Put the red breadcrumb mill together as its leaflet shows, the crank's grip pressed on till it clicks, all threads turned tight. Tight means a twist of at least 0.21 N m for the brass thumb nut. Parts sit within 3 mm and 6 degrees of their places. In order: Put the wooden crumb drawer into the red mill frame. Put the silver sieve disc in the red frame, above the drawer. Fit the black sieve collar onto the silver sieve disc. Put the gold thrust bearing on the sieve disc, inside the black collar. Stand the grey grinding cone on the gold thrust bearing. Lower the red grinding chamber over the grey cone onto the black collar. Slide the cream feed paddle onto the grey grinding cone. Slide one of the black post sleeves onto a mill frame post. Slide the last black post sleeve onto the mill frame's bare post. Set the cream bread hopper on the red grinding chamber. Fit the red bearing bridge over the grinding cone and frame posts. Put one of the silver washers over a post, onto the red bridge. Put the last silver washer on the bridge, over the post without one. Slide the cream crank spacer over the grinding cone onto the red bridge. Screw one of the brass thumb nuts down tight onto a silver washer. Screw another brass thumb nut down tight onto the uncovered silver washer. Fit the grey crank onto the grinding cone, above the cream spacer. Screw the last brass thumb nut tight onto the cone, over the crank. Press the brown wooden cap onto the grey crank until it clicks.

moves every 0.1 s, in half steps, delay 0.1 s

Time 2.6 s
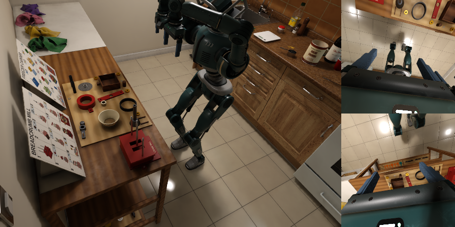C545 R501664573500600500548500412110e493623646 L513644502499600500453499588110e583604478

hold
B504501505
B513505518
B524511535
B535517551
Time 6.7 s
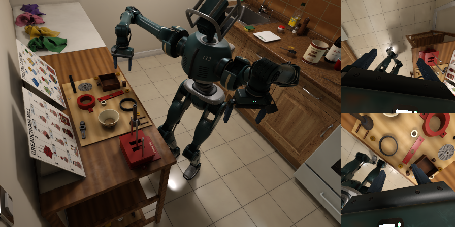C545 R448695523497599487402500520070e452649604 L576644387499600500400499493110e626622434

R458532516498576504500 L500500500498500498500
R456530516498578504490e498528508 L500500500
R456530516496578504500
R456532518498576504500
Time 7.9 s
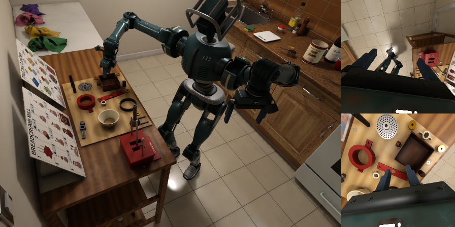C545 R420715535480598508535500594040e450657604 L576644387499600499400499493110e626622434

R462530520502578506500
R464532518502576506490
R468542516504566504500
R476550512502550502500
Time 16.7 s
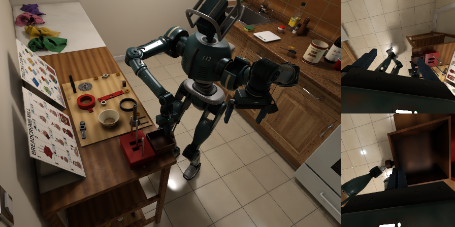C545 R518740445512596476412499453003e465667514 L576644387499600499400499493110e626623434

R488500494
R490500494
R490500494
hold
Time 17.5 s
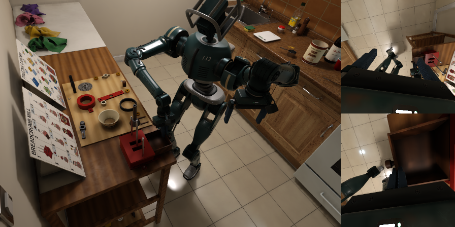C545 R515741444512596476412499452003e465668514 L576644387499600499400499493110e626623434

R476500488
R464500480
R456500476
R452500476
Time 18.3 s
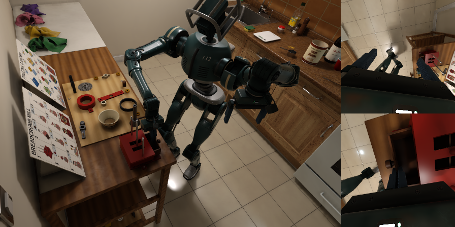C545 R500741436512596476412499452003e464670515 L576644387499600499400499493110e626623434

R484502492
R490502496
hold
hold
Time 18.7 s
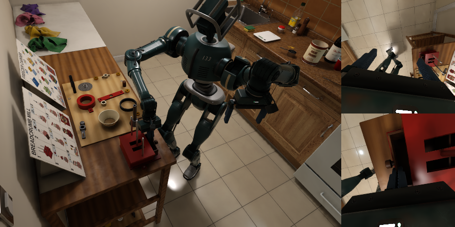C545 R497741434512596476412499452003e464671515 L576644387499600499400499493110e626622434

R500502500502500500511
hold
hold
hold
hold
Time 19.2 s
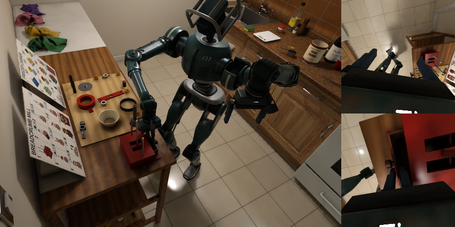C545 R497741434512597477412500452014e464671515 L576644387499600499400499493110e626623434

hold
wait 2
R500486498
R500472498
R508452500
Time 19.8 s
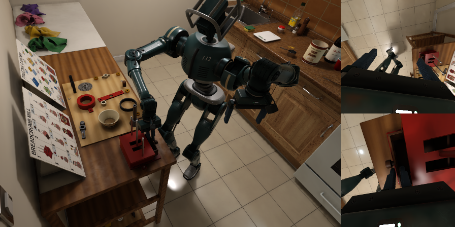C545 R497739434512597477412499452014e464671515 L576644387499600499400499493110e626623434

R522442502
R560464506
R590504508
R566546506
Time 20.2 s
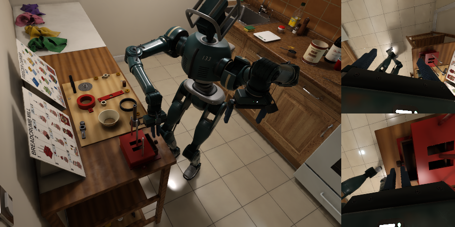C545 R506731435512597477412499452014e465665514 L576644387500600499400499493110e626622434

R524566500
R486552492
R466522482498500500500
R462504480
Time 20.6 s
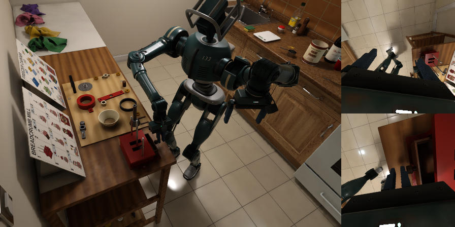C545 R509741434512597477412500452014e469670511 L576644387500600499400499493110e626623434

R466502484
R474500488
R482500490
hold
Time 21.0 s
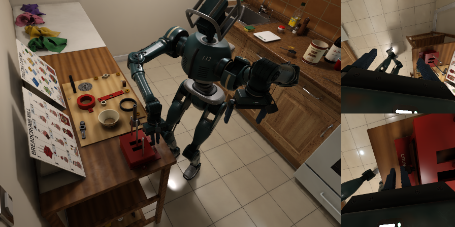C545 R503742431512596477412499452014e468672511 L576644387499600499400499493110e626623434

hold
hold
R496500498
R492500496
hold
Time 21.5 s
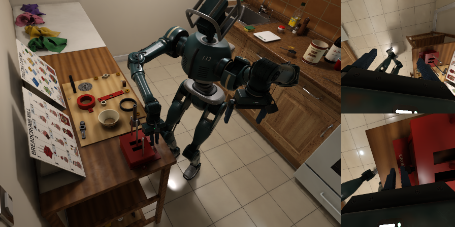C545 R502742430512596476412499452014e469672511 L576644387499600499400499493110e626623434

hold
R494500498
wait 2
R502488502500502502500
R512474508
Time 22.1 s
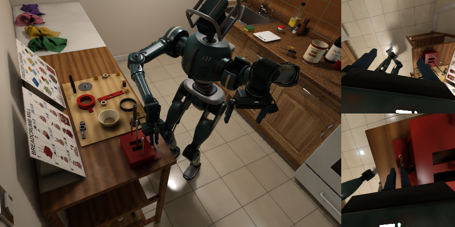C545 R502742430512596477412500452014e469672511 L576644387499600499400499493110e626623434

R522446512e494460502
R526420514e494446506
R516394508e496440506
R504380504e498438508
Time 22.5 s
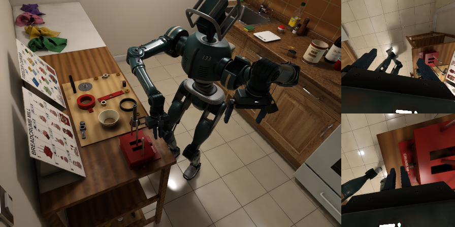C545 R506728433511597476412499453014e468665512 L576644387499600499400499493110e626622434

R492372506500506498500e496434514
R480378516498514498500
R452408538496532498500
R424446560492550496500
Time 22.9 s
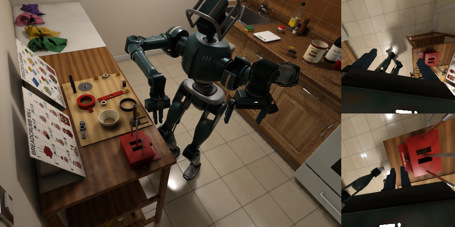C545 R503702435510596474409499460014e466651516 L576645387499600499400499493110e626622434

R404486574490562496500
R398514578488566498500
R398528580488566500500
R400530580490566500500
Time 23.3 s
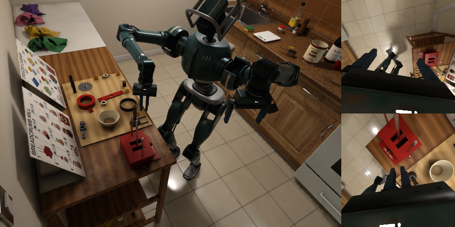C545 R483700451498593464400499504014e453646535 L576644387499600499400499493110e626622434

R398532582490566502500e468502594
R398532584490566504508e476504588
R398530584490566506500e482512580
R396530586492566508500e486516576
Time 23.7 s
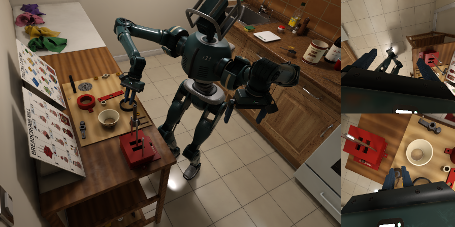C545 R461707469478590462414500551022e445647556 L576644387499600499400499493110e626622434

R398528586492566508500e492518566
R398528586492566510500e494520562
R398530588494566510500e496524554
R398530590496568510507e498522544
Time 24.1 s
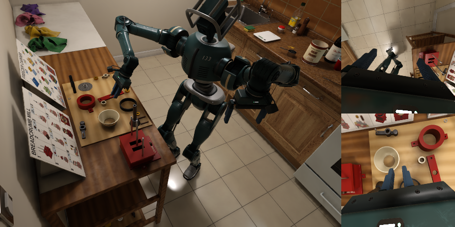C545 R439713487456586473448501586022e443651571 L576644387499600499400499493110e626622434

R398530592498568512500e500518534
R400528592498566514500e500520530
R402528592500564514500e500520520
R404528592502566512500e500514512
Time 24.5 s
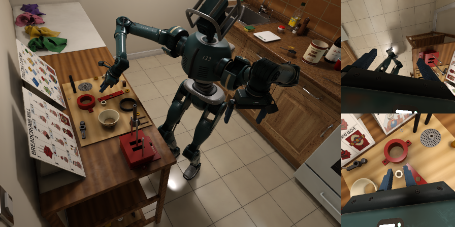C545 R417719507442581497496501600029e443656580 L576644387499600499400499493110e626622434

R404528592502566512500e498516502
R408528592504566512508e496520492
R408528594506566512500e496518484
R412530590506562512500e496516474
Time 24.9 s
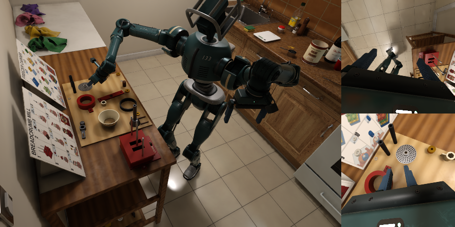C545 R396726527441576528544500590036e442659581 L576644387499600499400499493110e626622434

R426538574506552510500
R448546554504540506500
R472544528502522504500
R490536506500506502507
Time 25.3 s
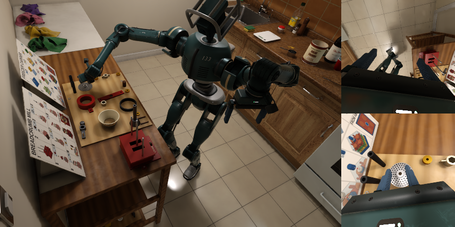C545 R382734542452571551573501568037e442664575 L576644387499600499400499493110e626623434

R500520498
hold
R500502498
hold
hold
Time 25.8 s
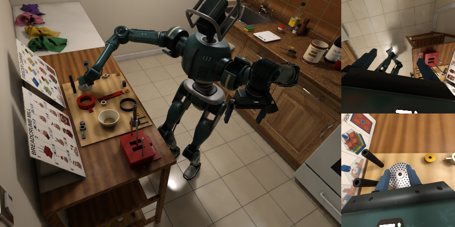C545 R381738542452571551573501568044e441667573 L576644387499600499400499493110e626623434

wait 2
R502510502500500498500
R504522502
R502528500
R500524500
